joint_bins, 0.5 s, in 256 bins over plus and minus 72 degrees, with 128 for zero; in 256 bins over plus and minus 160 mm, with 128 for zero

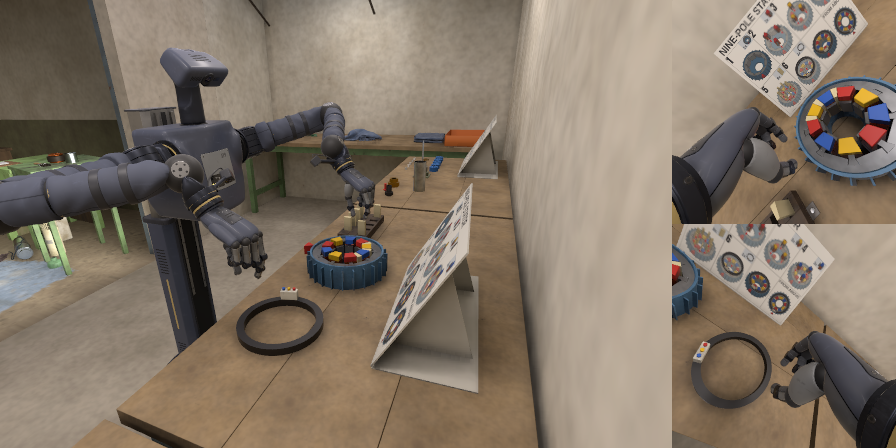R joints 119 88 -112 129 70 -68 45, 450 -350 167, 0 0 -100, 100 0 0, 18, tips 15 23 124, 15 70 126, 7 44 74, -10 41 66, -21 39 59. L joints 109 42 -112 116 63 -56 68, 535 104 140, 3 -1 -100, -95 31 -3, 18, tips 15 -24 125, 15 -70 125, 6 -43 75, -10 -40 66, -21 -39 60. Torso joints 624. Base. Camera 861 -870 505, -36 86 -36, 93 37 -4

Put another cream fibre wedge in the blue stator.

128 128 128 128 128 128 128 48 128 128 128 128 128 128 128 128 128 128 128 128 128 128 128 126 154 122 144 111 117 145 47 128 128 128 128 128 128 128 128 128 128 128 128 128 128 128 129 128 128 128
